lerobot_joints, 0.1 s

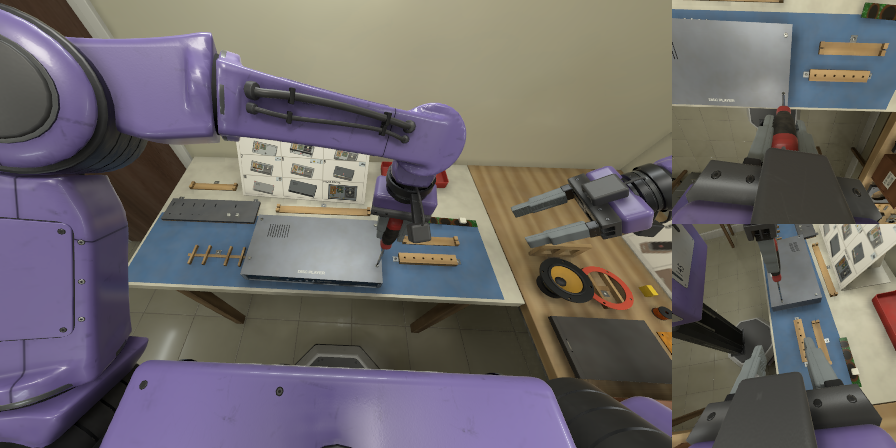R joints 127 101 75 116 -6 -115 -24, 361 -332 258, 2 71 -71, 100 -3 0, 55. L joints 137 -1 68 94 -16 -85 91, 368 -98 212, 0 0 -100, -17 -99 0, 30. Torso joints 665. Base. Head 2 55. Camera 122 2 590, 57 2 -82, 4 -100 0
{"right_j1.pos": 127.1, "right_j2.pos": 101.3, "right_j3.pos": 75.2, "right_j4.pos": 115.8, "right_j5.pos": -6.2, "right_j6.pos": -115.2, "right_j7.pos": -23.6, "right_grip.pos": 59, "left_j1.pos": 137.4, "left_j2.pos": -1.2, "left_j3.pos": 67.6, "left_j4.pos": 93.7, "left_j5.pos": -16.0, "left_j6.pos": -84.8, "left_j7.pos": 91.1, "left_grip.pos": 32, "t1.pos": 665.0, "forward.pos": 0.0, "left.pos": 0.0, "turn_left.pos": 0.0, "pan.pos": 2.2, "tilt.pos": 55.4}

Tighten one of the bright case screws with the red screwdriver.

{"right_j1.pos": 127.1, "right_j2.pos": 101.4, "right_j3.pos": 75.2, "right_j4.pos": 115.8, "right_j5.pos": -6.2, "right_j6.pos": -115.2, "right_j7.pos": -23.5, "right_grip.pos": 59, "left_j1.pos": 147.2, "left_j2.pos": -5.7, "left_j3.pos": 59.1, "left_j4.pos": 93.9, "left_j5.pos": -5.2, "left_j6.pos": -78.0, "left_j7.pos": 122.8, "left_grip.pos": 22, "t1.pos": 665.0, "forward.pos": 0.0, "left.pos": 0.0, "turn_left.pos": 0.0, "pan.pos": 2.2, "tilt.pos": 55.4}
